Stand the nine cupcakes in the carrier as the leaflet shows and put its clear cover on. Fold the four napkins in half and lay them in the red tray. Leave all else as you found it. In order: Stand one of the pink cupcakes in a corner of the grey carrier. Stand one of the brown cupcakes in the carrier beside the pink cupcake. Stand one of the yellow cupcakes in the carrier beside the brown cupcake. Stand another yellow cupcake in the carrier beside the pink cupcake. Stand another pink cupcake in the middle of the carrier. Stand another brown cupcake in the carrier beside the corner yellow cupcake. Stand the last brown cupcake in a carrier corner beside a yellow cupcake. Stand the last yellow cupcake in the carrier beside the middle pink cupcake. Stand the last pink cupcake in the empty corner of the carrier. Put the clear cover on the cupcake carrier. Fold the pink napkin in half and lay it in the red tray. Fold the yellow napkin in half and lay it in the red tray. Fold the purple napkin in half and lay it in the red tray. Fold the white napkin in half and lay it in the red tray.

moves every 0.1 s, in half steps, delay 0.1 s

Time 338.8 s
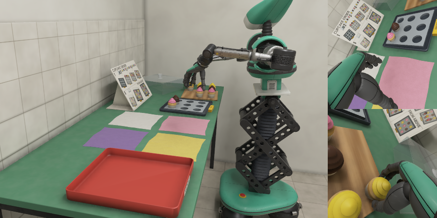C517 R557630830500600500414500449049t515513624i524579625m506576625r490540563l479539557e655566823 L544584630500600500553500415096t515512623i521394624m504394625r487393622l472396602e631539574

Rr500501498
Rm500498499
R500498500
R500488500
R500472500
R500452500
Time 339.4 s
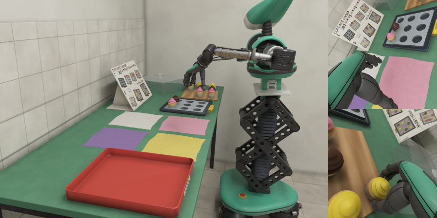C517 R557629830500600500414500449048t515513624i524578625m506575625r490541562l478540556e655566823 L544584630500600500553500415096t515512623i521394624m504394625r487393622l472396602e631539574

R499438498
R499428494
R496426486
R489434465e497478506
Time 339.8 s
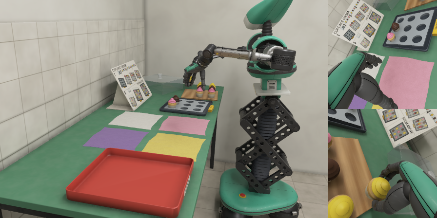C517 R556617829500600500414500449048t515513624i524578625m506575625r490541562l478540556e656562824 L544584630500600500553500415096t515512623i521394624m504394625r487393622l472396602e631539574

R480446442e493484504
R472468417
R468486405
R464496398
